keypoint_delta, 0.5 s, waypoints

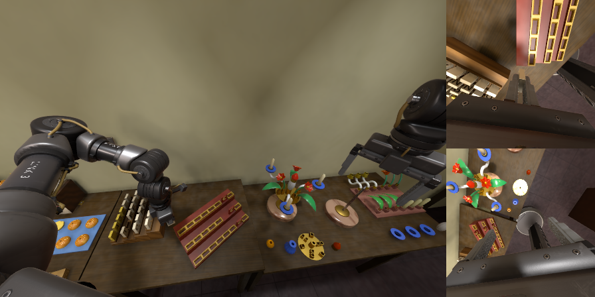R 372 305 239, 0 100 0, 65 0 -76, 110. L -213 588 286, -1 100 0, 47 1 -88, 10. Camera 771, 0 62 78, 100 0 0

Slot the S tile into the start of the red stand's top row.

R500499500499501500499501500 L538503493500499511503499489
